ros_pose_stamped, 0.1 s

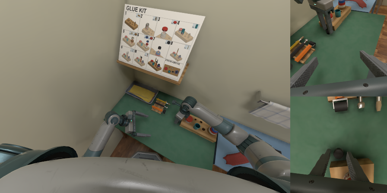R 466 -228 26, 0 0 -100, 79 -62 0, 48. L 364 14 119, 15 -75 -65, -98 -19 0, 127. Base. Head 6 54. Camera 126 6 800, 58 6 -81, 10 -100 0
right_pose: {position: {x: 0.4664, y: -0.2276, z: 0.0265}, orientation: {x: -0.899, y: -0.437, z: 0.000, w: 0.001}}
right_gripper: {position: 0.0477}
left_pose: {position: {x: 0.3643, y: 0.0140, z: 0.1190}, orientation: {x: 0.701, y: -0.576, z: 0.324, w: 0.267}}
left_gripper: {position: 0.1270}
base: {forward: 0.0000, left: 0.0000, turn_left: 0.000}
head: {pan: 0.099, tilt: 0.947}

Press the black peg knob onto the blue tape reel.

right_pose: {position: {x: 0.4662, y: -0.2282, z: 0.0155}, orientation: {x: -0.899, y: -0.437, z: 0.000, w: 0.001}}
left_pose: {position: {x: 0.3643, y: 0.0141, z: 0.1190}, orientation: {x: 0.701, y: -0.576, z: 0.324, w: 0.267}}
base: {forward: 0.0002, left: 0.0001, turn_left: 0.000}
